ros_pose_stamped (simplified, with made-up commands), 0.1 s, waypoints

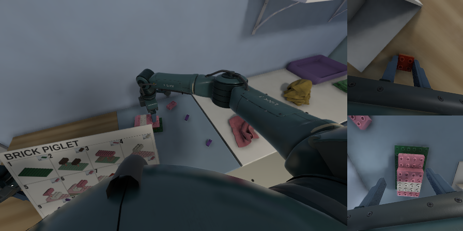R 562 -25 857, 6 4 -100, -99 -14 -6, 87. L 330 457 783, -22 -14 -97, -50 86 -1, 31. Base. Head -15 50. Camera 104 -20 1364, 62 -17 -77, -26 -97 0
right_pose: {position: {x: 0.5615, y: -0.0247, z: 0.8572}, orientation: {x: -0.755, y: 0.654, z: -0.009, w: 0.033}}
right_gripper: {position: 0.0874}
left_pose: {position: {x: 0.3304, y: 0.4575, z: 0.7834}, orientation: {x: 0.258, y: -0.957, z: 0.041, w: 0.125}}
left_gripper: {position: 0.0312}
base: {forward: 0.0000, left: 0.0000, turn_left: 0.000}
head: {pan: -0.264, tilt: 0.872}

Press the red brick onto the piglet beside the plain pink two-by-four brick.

right_pose: {position: {x: 0.5690, y: -0.0371, z: 0.8604}, orientation: {x: -0.806, y: 0.589, z: -0.019, w: 0.048}}
left_pose: {position: {x: 0.3419, y: 0.4672, z: 0.8038}, orientation: {x: 0.258, y: -0.957, z: 0.039, w: 0.125}}
left_gripper: {position: 0.0012}
base: {forward: -0.0002, left: 0.0002, turn_left: 0.000}
head: {pan: -0.261, tilt: 0.870}
